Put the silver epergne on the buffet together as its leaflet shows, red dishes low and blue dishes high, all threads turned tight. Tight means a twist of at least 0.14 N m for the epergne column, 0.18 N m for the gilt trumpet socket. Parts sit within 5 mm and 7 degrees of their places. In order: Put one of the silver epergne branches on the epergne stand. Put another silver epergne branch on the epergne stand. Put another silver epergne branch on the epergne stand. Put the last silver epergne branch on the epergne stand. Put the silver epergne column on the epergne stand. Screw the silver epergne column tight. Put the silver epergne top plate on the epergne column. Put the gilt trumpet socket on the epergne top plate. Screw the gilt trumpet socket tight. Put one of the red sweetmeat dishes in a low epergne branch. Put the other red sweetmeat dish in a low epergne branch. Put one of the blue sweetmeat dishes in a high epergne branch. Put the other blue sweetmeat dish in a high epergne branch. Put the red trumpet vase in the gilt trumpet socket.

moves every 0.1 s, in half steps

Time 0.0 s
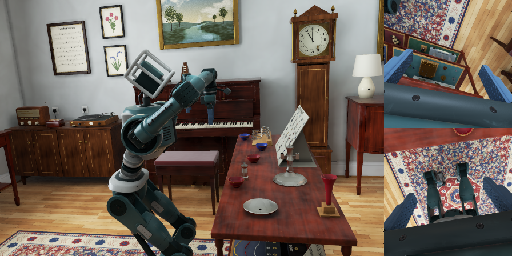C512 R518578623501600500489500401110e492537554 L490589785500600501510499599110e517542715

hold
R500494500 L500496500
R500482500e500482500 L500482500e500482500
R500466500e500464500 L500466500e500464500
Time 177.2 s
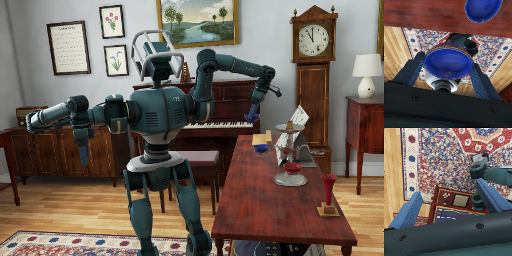C512 R392593544500600500478500598089e331560586 L566576632468594511466499406074e514508599

B523487433
B524486431
B523487435
B520489442
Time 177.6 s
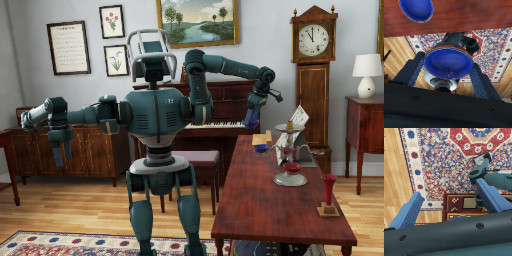C512 R367593548500600500500500600089e319560601 L557576595471594518446500416074e501508576

B516491453
B511494467
B505498485
hold
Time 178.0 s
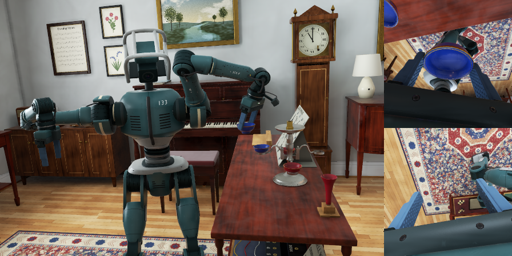C512 R356593551500600500511500599089e314560609 L550576578473594521437500422074e492508565

hold
hold
hold
hold
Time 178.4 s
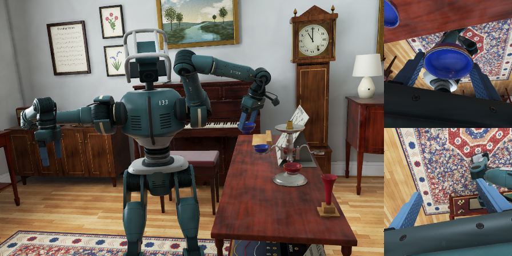C512 R357593551500600500510500599089e314560609 L551576579473594521438500422074e493508566

hold
L521506486500494500500
L545512472500488500500
L574520454500482500500
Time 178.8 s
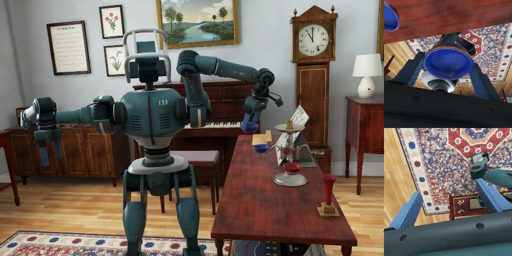C512 R357593551500600500510500599089e314560609 L555577576472594520441500419074e498509564

L595524440500478500500
L604528434500474500500
L606528433498472499500
L604528434498474499500e608542498
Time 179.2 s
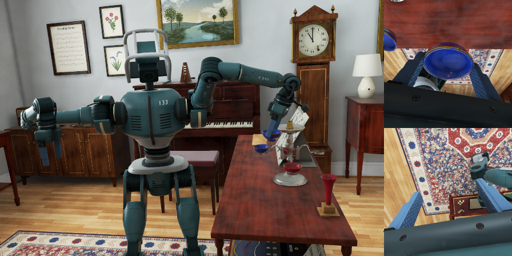C512 R357593551500600500510500599089e314560609 L576583562469594515457500410074e520517558

L606526436498474499500e611548508
L609528438498472499500e613556517
L610528446500470497500
L602526476498470499500
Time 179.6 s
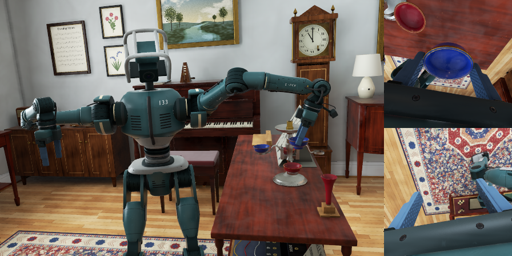C512 R357593551500600500510500599089e314560609 L598589549466594509475500403074e544529562

L594524510498470499500
L583520550498470499500
L573516582498472499500
L564514600498472499500
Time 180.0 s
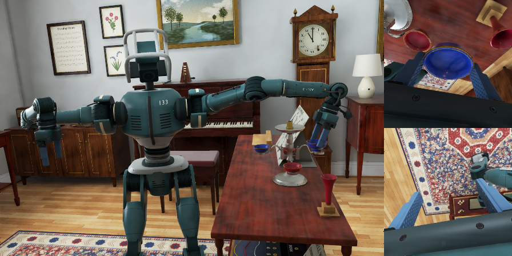C512 R357593551500600500510500599089e314560609 L615593555465594502494500400074e562537573

L558514608500474500500
L556514610503474500500
L556514610501474498500
L558514608500474500500
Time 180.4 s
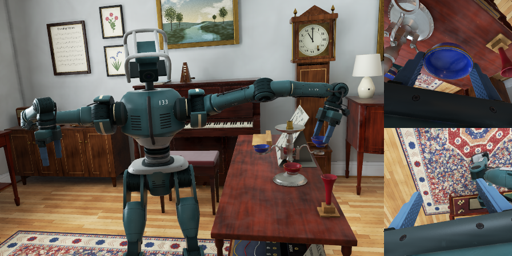C512 R357593551500600500510500599089e314560609 L628596578466594495514500401074e573541588

L553516602500476500500
L536524587500480500500
L515530562500486500500
L495532536501492498500
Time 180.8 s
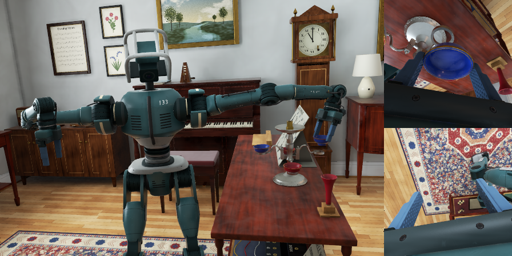C512 R357593551500600500510500599089e314560609 L637601599467594489530499405074e580548604

L484530518
L486516505
L494506501
hold
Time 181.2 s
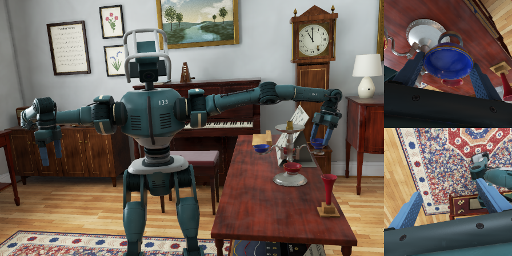C512 R357593551500600500510500599089e314560609 L635605602468594489532500405074e579546599

L500500500
L500502500499500502500
L501510498499500507500
L503518500501500508500
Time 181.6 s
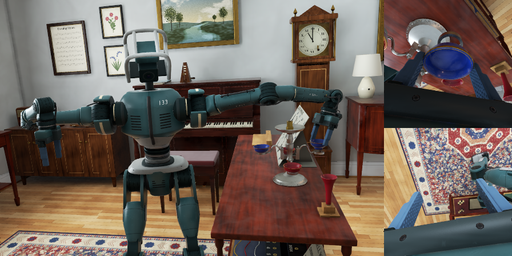C512 R357593551500600500510500599089e314560609 L635605602467594489531500405074e580548601

L503520502501500506500
L502516501
L500514500
L498514499
